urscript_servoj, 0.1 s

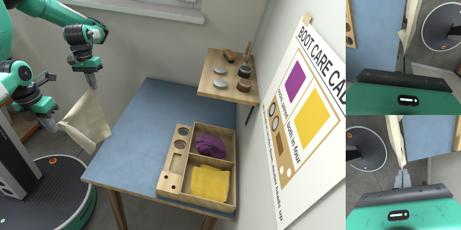R joints 76 33 -97 133 -119 85 10, 396 -72 225, 17 7 -98, 98 1 17, 2. L joints 32 48 -49 139 53 -101 -20, 394 190 225, 17 -10 -98, -99 -1 -17, 2. Torso joints 780. Base. Camera 860 -443 731, -13 74 -66, 97 24 7
servoj([1.3225, 0.5842, -1.6887, 2.3154, -2.0836, 1.4874, 0.1774]) # right
rq_move(251) # right
servoj([0.5621, 0.8406, -0.8517, 2.4301, 0.9180, -1.7710, -0.3492]) # left
rq_move(251) # left
set_torso([0.780])
set_base([0.000, 0.000, 0.0000])

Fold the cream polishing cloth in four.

servoj([1.3233, 0.5921, -1.6890, 2.3196, -2.0830, 1.4869, 0.1733]) # right
rq_move(255) # right
servoj([0.5590, 0.8519, -0.8461, 2.4307, 0.9228, -1.7643, -0.3562]) # left
rq_move(255) # left
